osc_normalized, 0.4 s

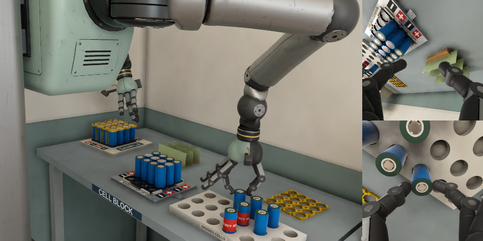R 466 -215 80, -2 3 -100, -64 76 4, 29, tips 0 -25 145, 23 100 131, 0 22 146, -23 103 129. L 522 287 175, -5 -46 -89, 76 56 -33, 46, tips 0 33 144, 23 -103 129, 0 -31 146, -23 -102 129. Base. Camera -371 -715 511, 73 64 -25, 67 -74 5

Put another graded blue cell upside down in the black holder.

[-0.002, 0.000, 0.095, 0.000, 0.000, 0.000, 0.84, 0.000, 0.147, -0.063, 0.000, -0.070, 0.054, 0.000, -0.194, -0.104, 0.000, -0.052, 0.046, -0.116, -0.117, 0.047, -0.326, 0.027, 0.000, 0.26, 0.000, 0.000, 0.000, 0.000, 0.000, 0.000, 0.000, 0.000, 0.000, 0.000, 0.000, 0.000, 0.000, 0.000, 0.000]
